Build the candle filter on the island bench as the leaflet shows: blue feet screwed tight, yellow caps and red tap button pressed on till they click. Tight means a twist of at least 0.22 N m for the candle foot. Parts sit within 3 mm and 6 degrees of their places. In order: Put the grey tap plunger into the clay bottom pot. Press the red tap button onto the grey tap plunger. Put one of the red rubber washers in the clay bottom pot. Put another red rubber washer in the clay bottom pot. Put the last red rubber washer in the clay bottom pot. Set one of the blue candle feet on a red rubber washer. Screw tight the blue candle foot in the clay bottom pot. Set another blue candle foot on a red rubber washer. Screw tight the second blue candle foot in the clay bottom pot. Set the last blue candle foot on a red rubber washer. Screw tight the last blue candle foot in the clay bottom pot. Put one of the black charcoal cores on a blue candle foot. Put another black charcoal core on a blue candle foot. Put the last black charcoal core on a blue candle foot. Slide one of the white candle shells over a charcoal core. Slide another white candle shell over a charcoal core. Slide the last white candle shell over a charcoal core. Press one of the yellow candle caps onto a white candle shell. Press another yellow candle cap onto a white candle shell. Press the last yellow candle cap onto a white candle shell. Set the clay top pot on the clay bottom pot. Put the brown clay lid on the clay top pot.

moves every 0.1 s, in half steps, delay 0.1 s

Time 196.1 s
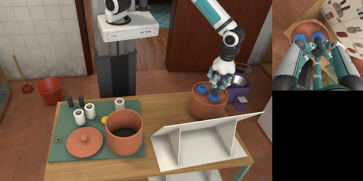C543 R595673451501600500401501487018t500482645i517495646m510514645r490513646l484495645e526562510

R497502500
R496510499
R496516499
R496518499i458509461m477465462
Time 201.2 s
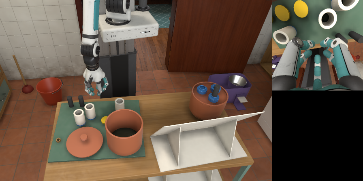C543 R439700466501600500456500590033t500476646i524492647m514520647r485520646l477493646e455544507

R403524510500524503500
R416520510499520502500
R444514507499514502500
R475506503
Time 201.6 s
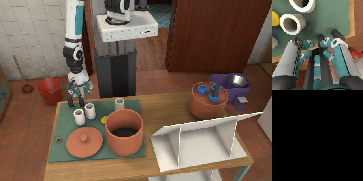C543 R423704467501600500468501595033t500476646i524492647m514520647r485520646l477493646e444549505

hold
R502498501
hold
hold
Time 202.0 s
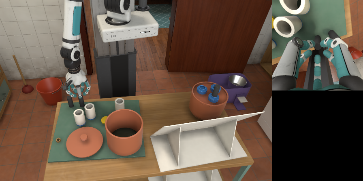C543 R423704467500600500468500595033t500476646i524492647m514520647r485520646l477493646e444549505

R501520506
R502542507
R501544506
R500532503500500500500
